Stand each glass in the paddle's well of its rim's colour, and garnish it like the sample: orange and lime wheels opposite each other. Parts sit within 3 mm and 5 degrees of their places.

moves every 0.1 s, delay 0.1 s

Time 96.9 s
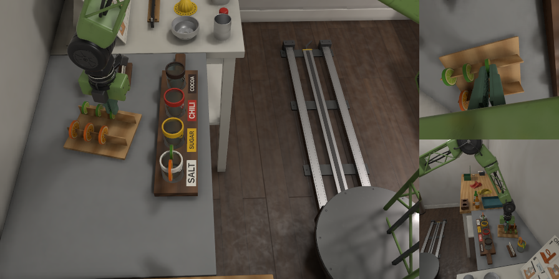C556 R435713417499600500597501477005e496552405

R510470497500498500500
R522467494500496499500
R534470491500495499500
R541478488500494500500
R545485487500494500500
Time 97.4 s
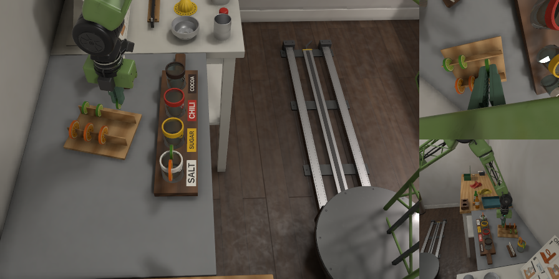C556 R444698414499600500598501482005e504537403

R547489486500494499500
R548494487499494499500
R547499487499494499500
R538505490500494499500
R526510492500495499500
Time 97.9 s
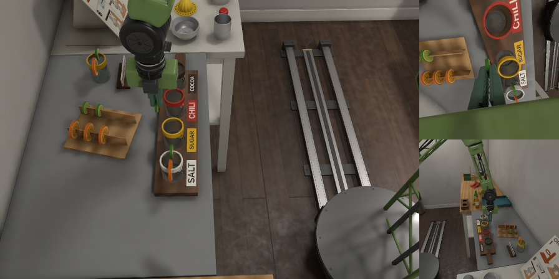C556 R469693406499600500600501493005e513523399

R513509496500497499500
R505503499500498500500
hold
hold
hold
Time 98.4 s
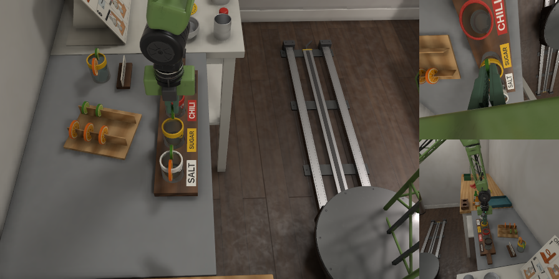C556 R477696404500600500600500499005e512523398

hold
R499505500
R499509500
R499512500
R499512500
R499510500
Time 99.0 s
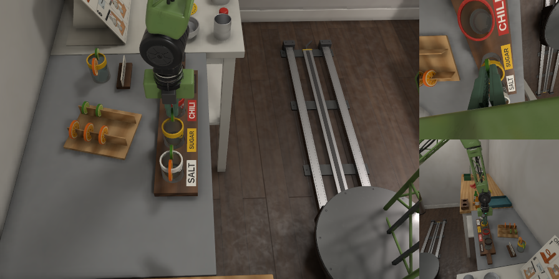C556 R476700404500600500600500499005e510526399

R500508500
R501506500
R500504500
hold
hold
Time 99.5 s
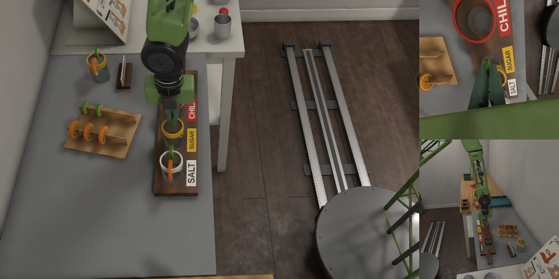C556 R476704404500600500600500499005e508529399

R500501500500500499500
hold
R500501500500500500514
hold
hold
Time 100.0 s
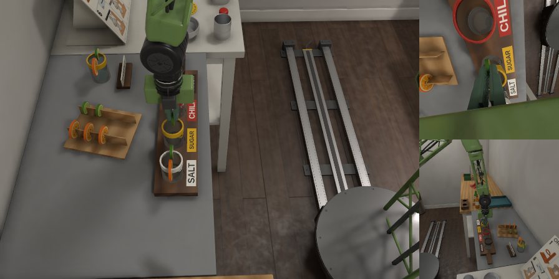C556 R476704404500600500600500499010e508529399

hold
hold
hold
R500495500
R499486500500501500500
R491482498500502500500
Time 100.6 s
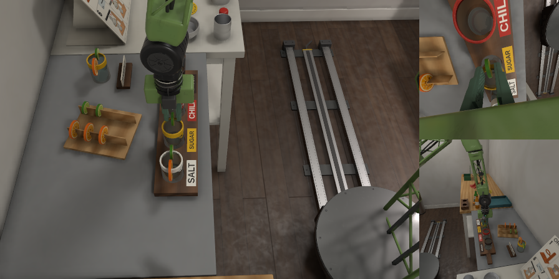C556 R476703404500600500600500499020e508529399

R475484496500504500500
R461490494500505500500
R453495493500506500500
R450500493500506500500
R449505493500505500500
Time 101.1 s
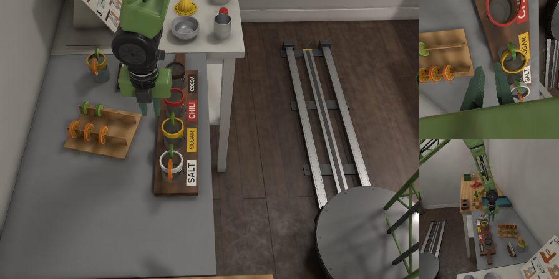C556 R461696402500600500600500491020e508528395

R450509493500505500500
R451514493500506501500
R459518494500506501500
R473520497500506501500
R486515499500504501500
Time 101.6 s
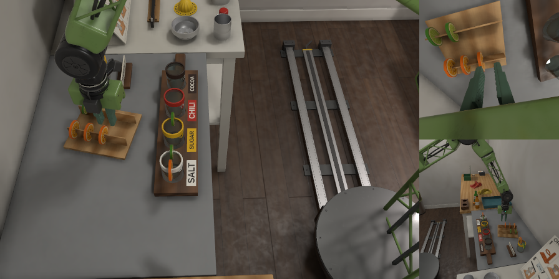C556 R434702399501600500598499480020e499543392

R494507500500502501500
hold
R501500500
hold
hold
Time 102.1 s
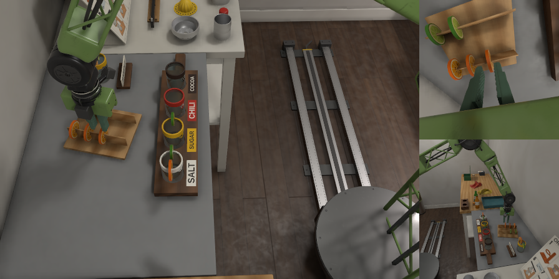C556 R430706399500600500597500476020e496547392

R500508500
R501515500
R501516500
R501512500
R500508500
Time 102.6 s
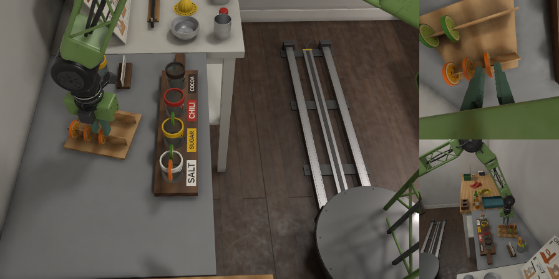C556 R431711399500600500597500476020e494551392

hold
R500501500
R500500500501500500480
hold
hold
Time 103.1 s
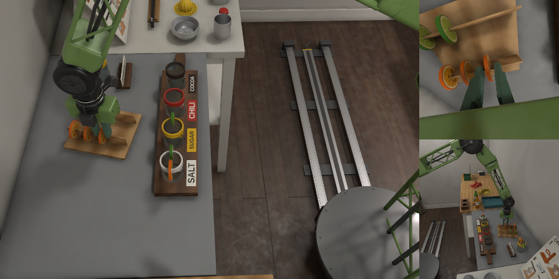C556 R431713399500600500597500476020e493553392

hold
hold
hold
R500498500
R500487500
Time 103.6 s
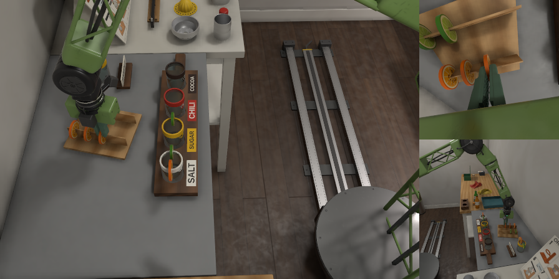C556 R431713399500600501597500476005e493553392

R502475500
R512466498500497500500
R524464497500495500500
R537469495500494500500
R546477494499494499500
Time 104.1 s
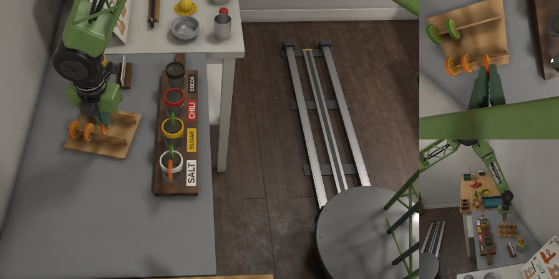C556 R436699398499600501598501480005e500540391

R551485493499494499500
R553490493500494499500
R553495492500495499500
R551500492500495499500
R540506495500494499500
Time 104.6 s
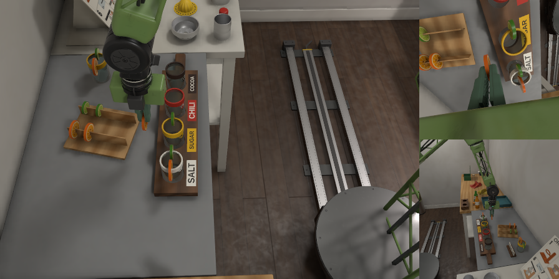C556 R463691393499600500600501491005e511523389

R527510496500494500500
R513509498
R504503499
hold
hold
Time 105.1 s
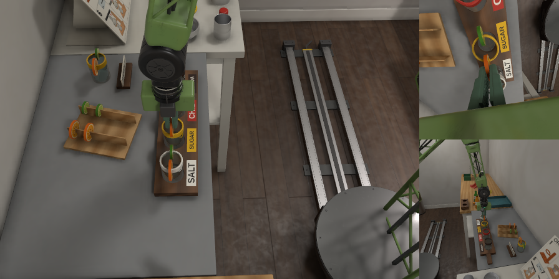C556 R476694391499600500600501499005e512521388

R499505500
R499511500
R499515500
R500515500
R500513500500499500500
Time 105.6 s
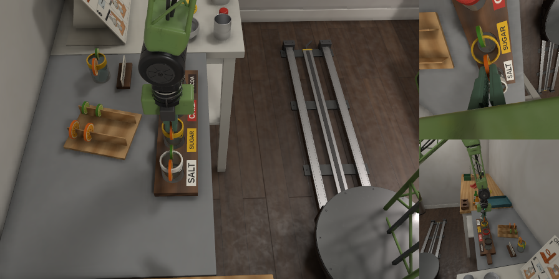C556 R476698391500600500600500499005e510524388

R500510500
R500507500
R500504500
hold
R500500500
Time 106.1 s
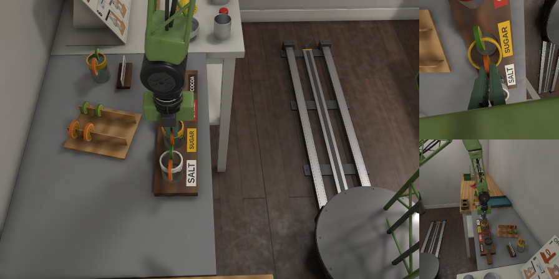C556 R476703391500600500600500499005e507529388

hold
hold
R500500500500500500514
hold
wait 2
R500499500
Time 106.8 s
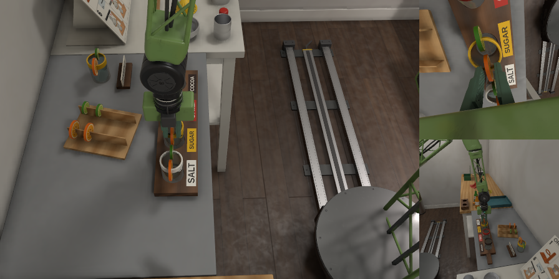C556 R476703391500600500600500499020e507529388

R500489500
R498480501500501500500
R487479507500503500500
R472484514500504499500
R461491520500504499500
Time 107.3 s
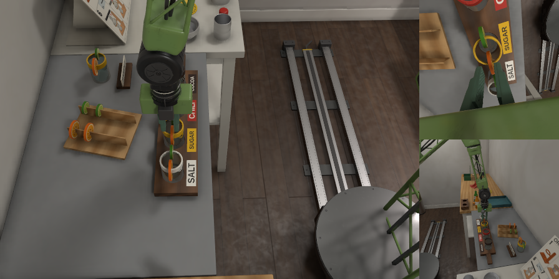C556 R474696392499600500600501497020e510524389

R455496524500505500500
R452502525500505500500
R452505524500505501500
R453508524500505501500
R453510525501505501500
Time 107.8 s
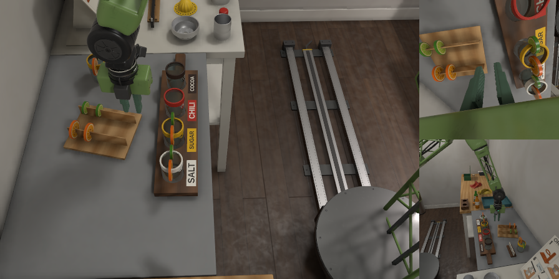C556 R450695406501600500599499488020e506531397

R454516524501505500500
R458520522500505500500
R469523516500504501500
R481522509500504501500
R492513503500503501500
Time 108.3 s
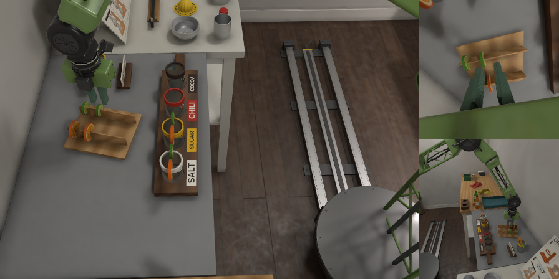C556 R427704419501600500598499479020e497550405

hold
R500499500
hold
R500502500
R501506500
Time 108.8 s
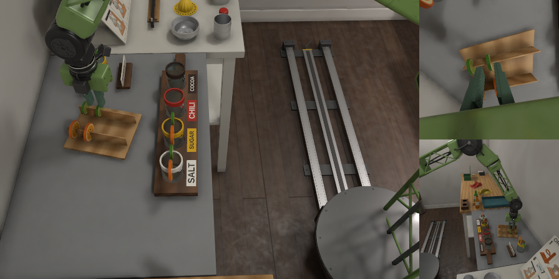C556 R425707419500600500597500477020e495553406

R500511500
R500513500
R500510500
R500506500
R500503500
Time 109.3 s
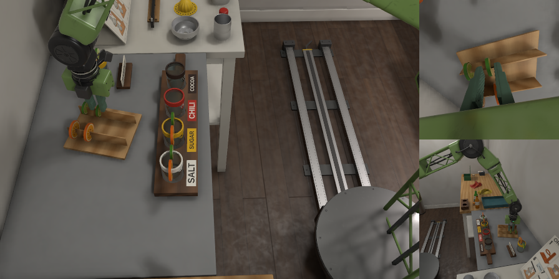C556 R425712420500600500597500477020e494557406

R500501500
R500500500500500501480
hold
hold
hold
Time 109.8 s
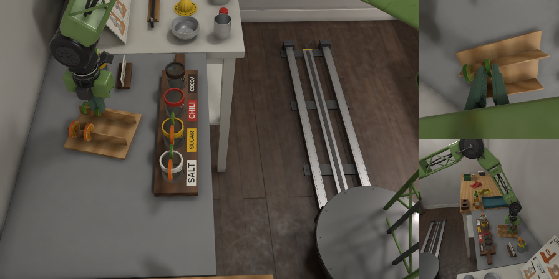C556 R425713420499600500597501477006e493557406

hold
hold
R500499500
R500490500
R502479500
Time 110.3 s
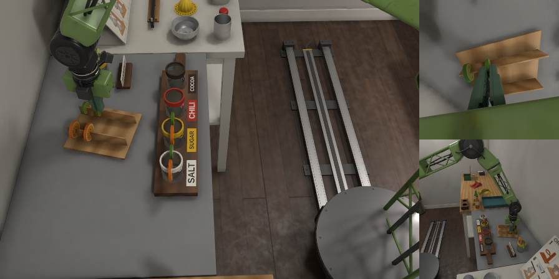C556 R425712420499600500597500477005e493557406

R512470502500498500500
R522468505500496500500
R533472508500495499500
R541479509500495499500
R545485510500495499500
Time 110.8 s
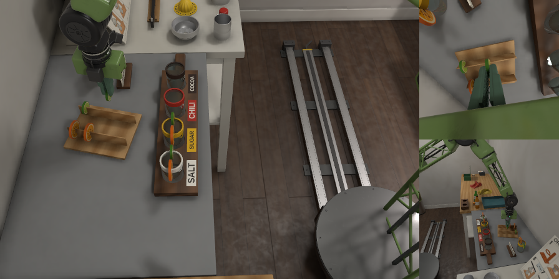C556 R437697422499600500598501483005e501542407

R547488510500495499500
R547493510500495499500
R547496511500495500500
R547499511500496500500
R545503509500496499500
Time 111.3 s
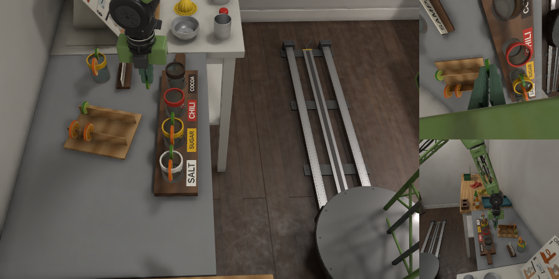C556 R463693427499600500600501492005e512527412

R534507507500495499500
R522510505500495499500
R511508502
R503503501
hold
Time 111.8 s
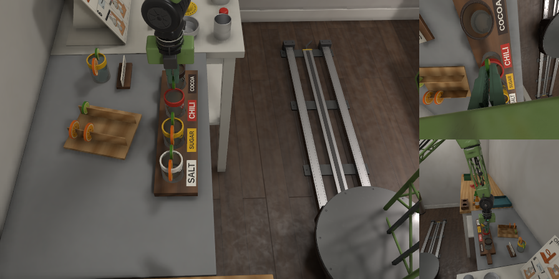C556 R477696429500600500600500499005e515525417

hold
R500504500
R500509500
R499512500
R499512500
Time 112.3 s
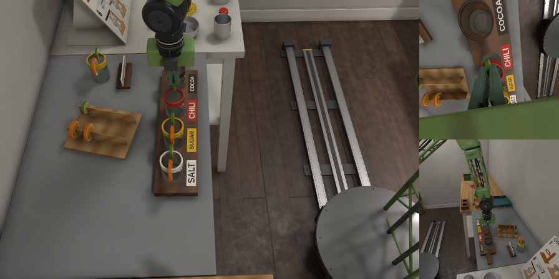C556 R476699429500600500600500499005e514526417

R500511500
R500509500
R500505500
R500502500
R500501500
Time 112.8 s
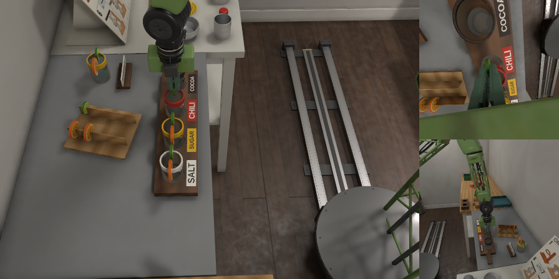C556 R476704429500600500600500499005e512531418

hold
hold
R500501500500500500514
hold
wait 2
R499495500
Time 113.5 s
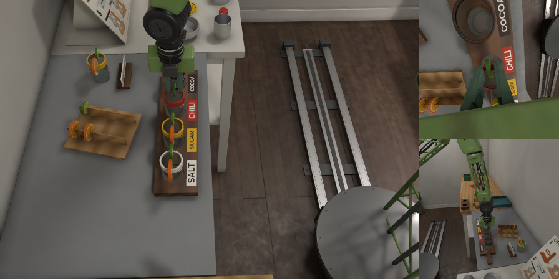C556 R476704429500600500600500499020e511531418

R498486500
R490480494500502500500
R475482486500504500500
R461488479500504500500
R455493475500504500500
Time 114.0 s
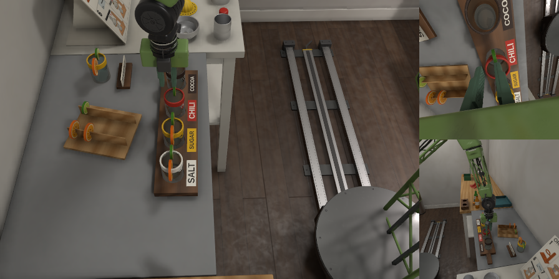C556 R471697426500600500600500496020e513526414

R453498474500505500500
R452502474500505500500
R451505475500505500500
R452506475500505501500
R453510474500504501500
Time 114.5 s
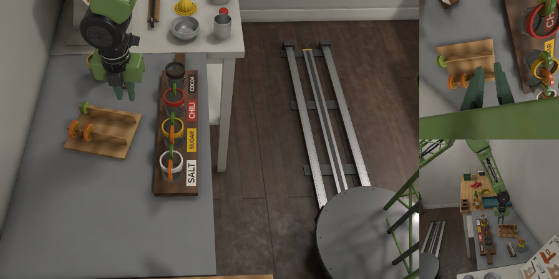C556 R444696413501600500599499487020e505535402

R454514475500504500500
R461518479500505500500
R474521486500505501500
R486516492500504501500
hold
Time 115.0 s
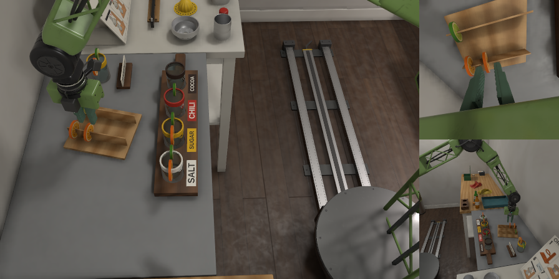C556 R422704402501600500598499478020e494551393

hold
hold
hold
R500508500
R501515500500499501500
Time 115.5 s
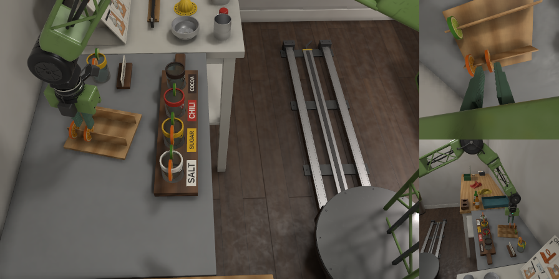C556 R421706401501600500597500476020e493553393

R500517500
R500512501
R500507501
R500504500
hold
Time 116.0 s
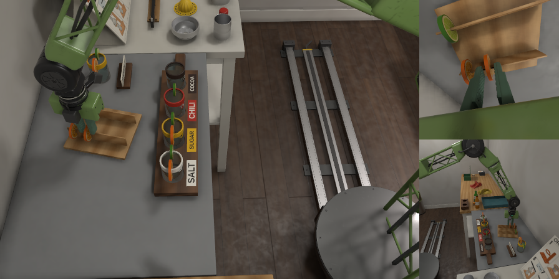C556 R421712401500600500597500477020e491558393

R500500500500500500480
hold
hold
hold
hold
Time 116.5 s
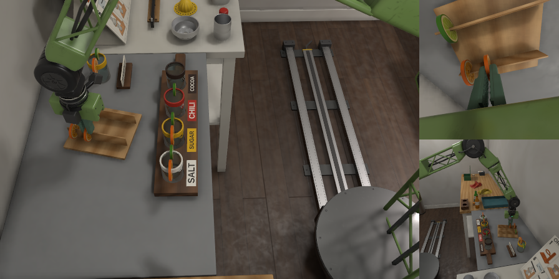C556 R421713401500600500597500477006e491558393

hold
R500498500
R500488500
R502476500
R512467503500498500500
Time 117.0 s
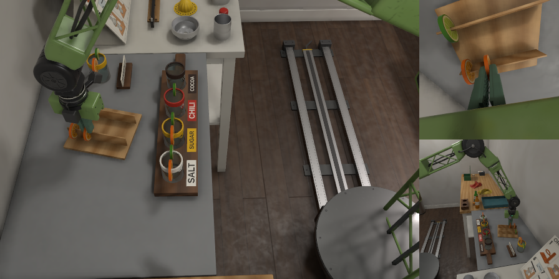C556 R421711401500600500597500477005e492556393

R523464507500496500500
R535469511500496499500
R544477513500496499500
R548485515500495499500
R550488516500495500500
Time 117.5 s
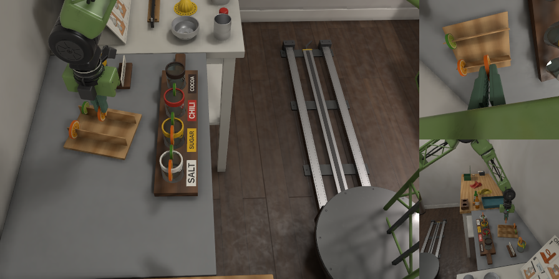C556 R436694405499600500599501483005e503537396

R551493516500495500500
R551496515500495499500
R551499515500495499500
R549503515500495499500
R539508512500495499500
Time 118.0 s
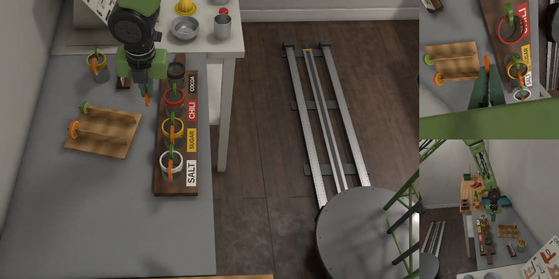C556 R464690413499600500600501493005e513523403

R525511508500496499500
R512508503
R503503501500499500500
hold
hold
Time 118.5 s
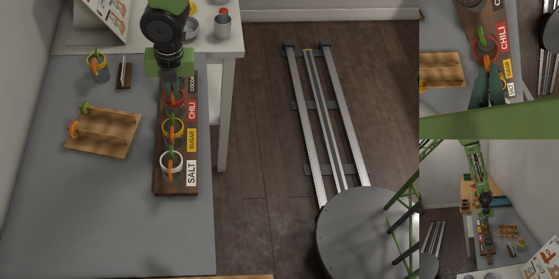C556 R477694416500600500600500499005e515522407

R500505500
R500511500
R499515500
R499515500
R500513500
